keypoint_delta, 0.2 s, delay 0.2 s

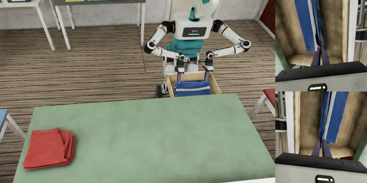R 404 1378 1322, 4 95 -32, 10 -32 -94, 10. L 668 1377 1349, 4 95 -32, -10 32 94, 7. Base. Camera 2125, 1 75 66, 100 -1 0

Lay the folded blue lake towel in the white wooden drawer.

R499518507500499499499503507 L499518506501499500500502509 B500500500
